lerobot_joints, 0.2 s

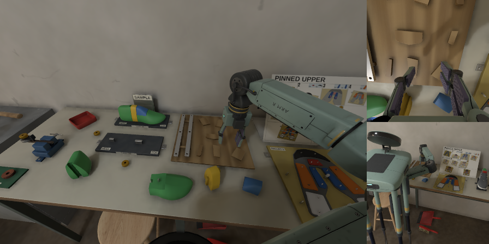R joints 84 109 -81 108 -70 93 31, 633 -208 69, -1 -1 -100, -8 -100 1, 58. Torso joints 570. Base. Camera 242 -4 490, 77 -3 -63, -4 -100 0
{"j1.pos": 83.8, "j2.pos": 108.7, "j3.pos": -81.2, "j4.pos": 107.8, "j5.pos": -69.7, "j6.pos": 92.9, "j7.pos": 30.6, "grip.pos": 49, "t1.pos": 569.8, "forward.pos": 0.0, "left.pos": 0.0, "turn_left.pos": 0.0}

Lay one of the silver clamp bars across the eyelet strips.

{"j1.pos": 74.4, "j2.pos": 109.4, "j3.pos": -82.5, "j4.pos": 105.3, "j5.pos": -69.2, "j6.pos": 91.7, "j7.pos": 38.7, "grip.pos": 49, "t1.pos": 569.0, "forward.pos": -0.3, "left.pos": -0.2, "turn_left.pos": 0.0}
